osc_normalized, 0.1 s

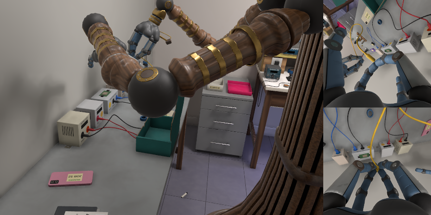R 662 -296 1111, 44 25 -86, 65 57 50, 9, tips 0 -13 178, 15 1 179, 1 16 178, -14 -1 178. L 674 -61 1118, -2 -72 -69, 2 69 -72, 0, tips 0 6 162, 116 0 177, -1 -9 163, -116 0 177. Base. Camera 334 1026 1465, 12 -90 -42, -99 -16 5

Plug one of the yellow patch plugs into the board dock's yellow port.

[0.065, 0.014, -0.138, 0.051, -0.028, 0.012, 1.00, 0.000, 0.000, 0.000, 0.000, 0.000, 0.000, 0.000, 0.000, 0.000, 0.000, 0.000, 0.000, 0.064, -0.052, -0.108, -0.026, -0.001, -0.003, 1.00, 0.000, 0.000, 0.000, 0.000, 0.000, 0.000, 0.000, 0.000, 0.000, 0.000, 0.000, 0.000, 0.000, 0.000, 0.000]
